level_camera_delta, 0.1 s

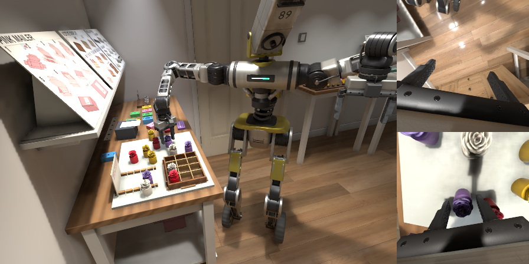R -200 543 974, 0 100 0, -72 0 -70, 54. L 480 294 597, 0 100 0, 92 0 -38, 110. Base. Camera 597, -3 46 89, 100 7 0

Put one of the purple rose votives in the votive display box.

R500500500500500500480
